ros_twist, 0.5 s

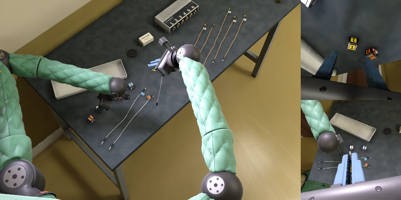R 719 412 384, -36 61 -71, 86 50 0, 5. L 496 544 71, -37 33 -87, -66 -75 0, 52. Camera 278 -306 1581, 25 42 -87, 85 -53 -2

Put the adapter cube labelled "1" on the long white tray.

right_twist: {linear: {x: 0.000, y: 0.000, z: 0.000}, angular: {x: 0.00, y: 0.00, z: 0.00}}
right_gripper: {position: 0.000}
left_twist: {linear: {x: -0.012, y: 0.008, z: -0.068}, angular: {x: 0.00, y: 0.00, z: 0.00}}
left_gripper: {position: 0.052}
